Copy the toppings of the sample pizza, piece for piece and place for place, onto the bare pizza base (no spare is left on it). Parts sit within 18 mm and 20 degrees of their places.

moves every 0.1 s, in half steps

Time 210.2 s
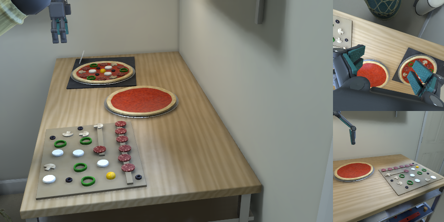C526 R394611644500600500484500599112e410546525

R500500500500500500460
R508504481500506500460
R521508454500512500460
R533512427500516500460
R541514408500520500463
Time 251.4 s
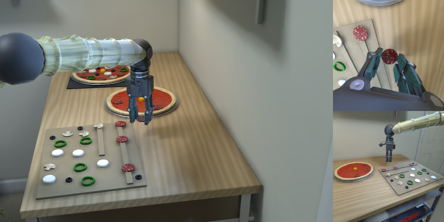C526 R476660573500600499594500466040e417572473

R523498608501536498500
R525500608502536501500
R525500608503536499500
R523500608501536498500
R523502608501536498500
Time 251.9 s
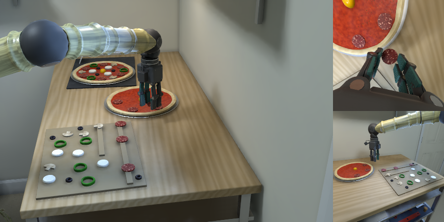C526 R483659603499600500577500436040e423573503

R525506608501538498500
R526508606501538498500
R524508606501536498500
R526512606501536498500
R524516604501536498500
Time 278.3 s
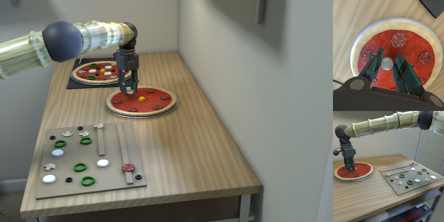C526 R457665648499600500590501544034e424582535

hold
hold
hold
R503516499500502500500
R503530497500504500500
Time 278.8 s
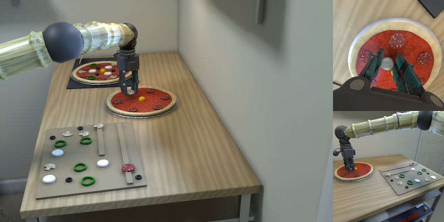C526 R458667648500600500590500544034e424583536

R501530498
R500520500
R498510499
hold
hold
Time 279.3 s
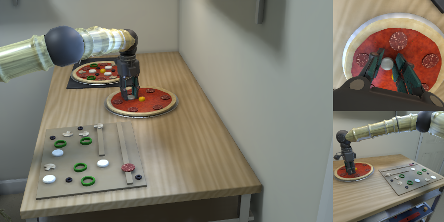C526 R458672648500600500591500543034e425586536

R500500500
R500500500500500500513
hold
hold
hold
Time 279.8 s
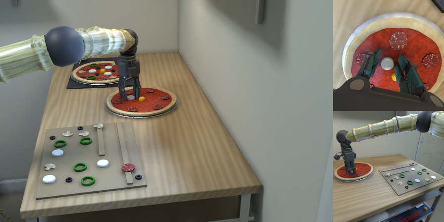C526 R458672648500600500591500542047e425586536

R500496500
R500484500
R497468497
R488462477500504500500
R477464451500506500500
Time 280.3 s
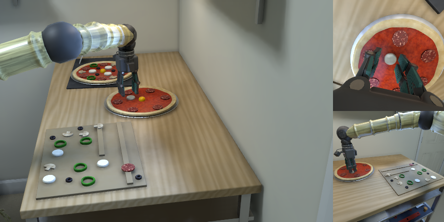C526 R456665644500600500591500541047e424582533

R468472427500508500500
R460478412500508500500
R456482405499508502500
R455486402499508502500
R455492402497508501500
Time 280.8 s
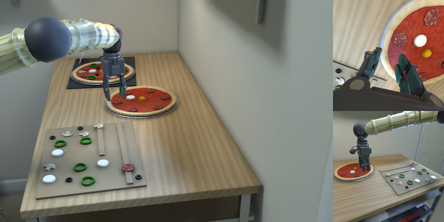C526 R445660619501600501594499534047e423573508

R457494403497508501500
R455494402499508502500
R455496402499508502500e480492402
R455498402499508502500
R457500403497508501500
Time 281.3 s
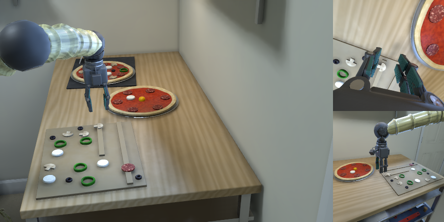C526 R433659592501600501596499526047e417568480

R457500403497508501500
R454500404499508502500
R455502402499508502500
R455506402497508501500
R455508402497508501500e452516404
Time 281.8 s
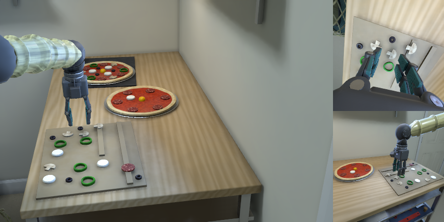C526 R420660566501600500598499519047e406567454

R455510402499508502500
R457512403499508502500
R458516407497508501500
R466520427497508501500
R476520449498506499500
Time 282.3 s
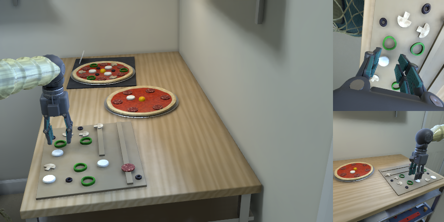C526 R410664542500600501599500512047e391574429

R487512473498504499500
R496504492
hold
hold
R500518500
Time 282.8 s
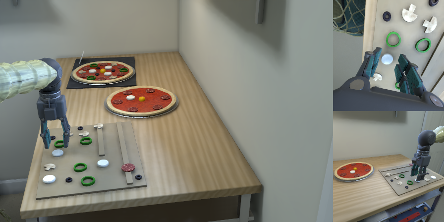C526 R409665540500600500599500511047e389575426

R500536500
R500534500
R500522500
R499510502
R499502502
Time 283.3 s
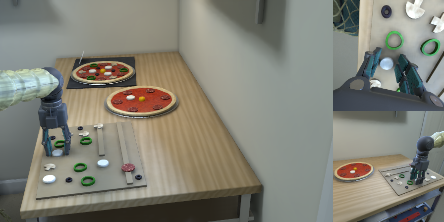C526 R409672540500600500599500511047e391578427

hold
hold
R500500500500500500484
hold
hold
hold
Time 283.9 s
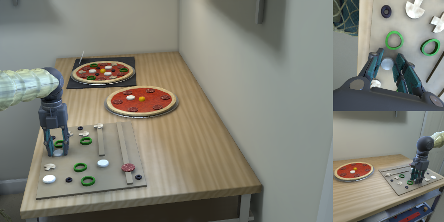C526 R409672540500600500599500511035e391578427

R499490502e498504493
R499474502
R507466513
R520464531500498500500
R536468553
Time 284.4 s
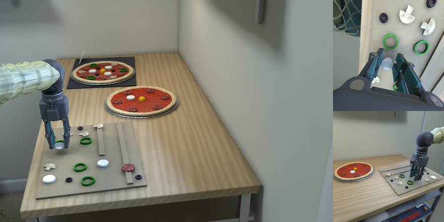C526 R411666543500600500599500511034e392575429

R549474572
R555482580500498500500
R558486583
R556488582500498500500
R556490582e546498581
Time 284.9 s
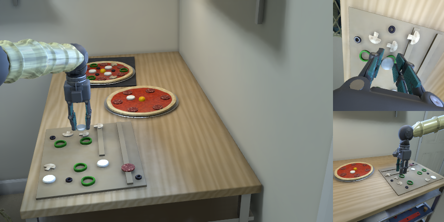C526 R426660564499600499599501513034e405568452

R557494585503498499500
R558496583503496499500
R558498583
R558498583501498498500
R558500583
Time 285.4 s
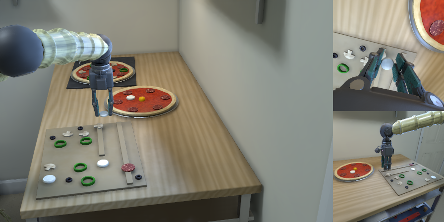C526 R442659588499600500599501515034e416569475

R558502583501498498500
R558502583
R556504582501498498500
R556506582
R559508581503498499500
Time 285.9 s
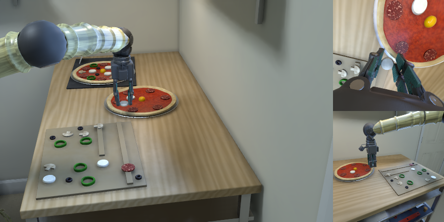C526 R458660611499600499599501517034e423573500

R559510581
R559514581501498498500
R551518570
R538522554501498498500
R524518531
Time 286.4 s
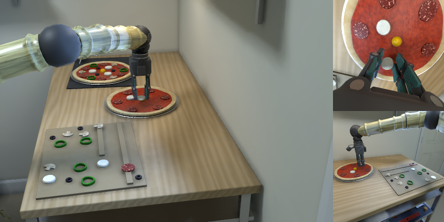C526 R472664631499600499598501518034e426582523

hold
hold
hold
R500500500501500498500
hold
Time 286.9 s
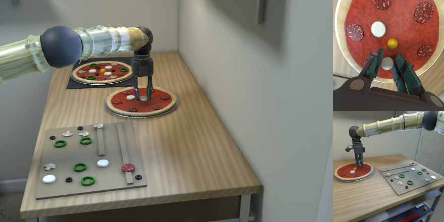C526 R473665632500600500598500519034e426583525

hold
R501514498
R501528498500502500500
R501528498
R500520500500502500500
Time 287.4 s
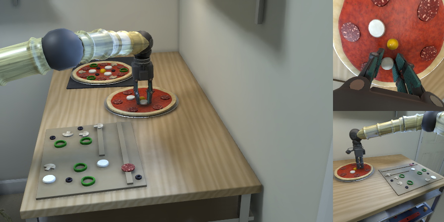C526 R473670632500600500598500518034e426585525

R500510500
hold
hold
hold
R498500499500500500513
hold
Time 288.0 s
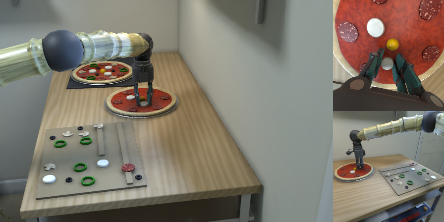C526 R473671632500600500599500517034e427586525

hold
hold
R499490502
R499474502
R496464486500506500500
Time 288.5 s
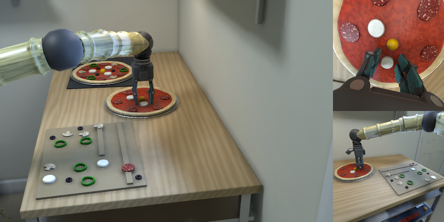C526 R473669632500600500599500517047e426584525

R491464462500514500500
R485468435500522500500
R478476416500524500500
R477480405500524500500
R476486401499524502500
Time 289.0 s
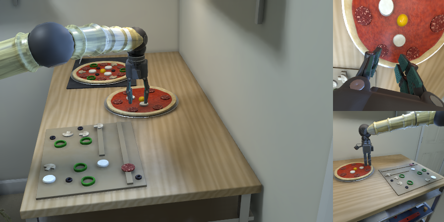C526 R469661614501600500600499498047e424575505

R475490398499524502500
R475492398499524502500
R475492400499524502500
R475494398497526501500
R477498399497524501500
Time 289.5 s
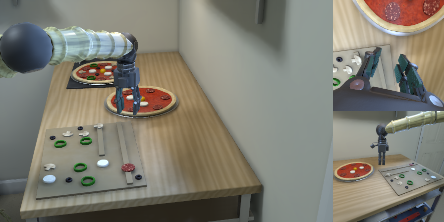C526 R462659588500600501597500477047e417569478

R476498401499524502500
R475500398499524502500
R475500398500524500500e459502410
R475504400499524502500e457508409
R477504399497524501500e454508412
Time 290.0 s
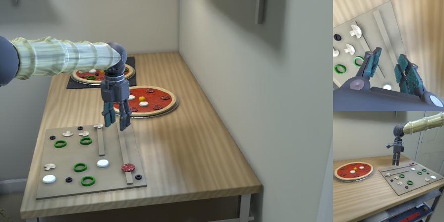C526 R455659558500600501588500453047e406569452

R477506399497524501500
R475506400500524500500
R475510400500526500500
R475514400497526501500
R479518414497524501500
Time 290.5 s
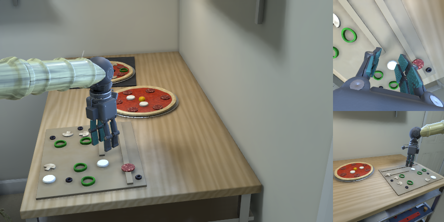C526 R448662529500600501575500434047e390573429

R484520436497524501500
R491516462497518501500
hold
hold
R499498502500500500500
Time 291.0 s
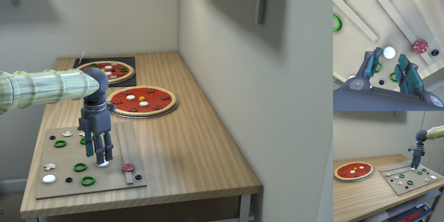C526 R446665520500600500566500425047e385576422

hold
hold
R501518503
R501534503
R500534500
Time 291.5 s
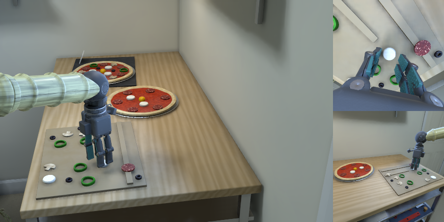C526 R446669520500600500566500425047e385577422

R500522500
R499510502e503510499
hold
hold
hold
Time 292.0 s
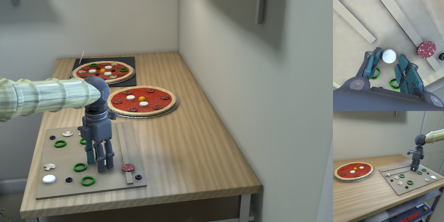C526 R446672520500600500566500425047e386579422

hold
hold
R497500501
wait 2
R499498502
hold
R499500502500500500484
hold
